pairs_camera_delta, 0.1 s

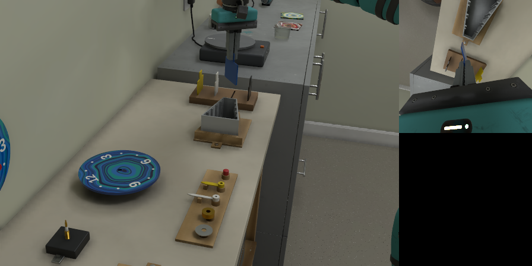R 87 -209 1273, -3 89 46, -93 15 -33, 2. Camera 568, 3 -89 -46

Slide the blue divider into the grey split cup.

position x=-11 y=+24 z=-59 rotation rx=+0.3 ry=-20.6 rz=-10.2 grip=-2
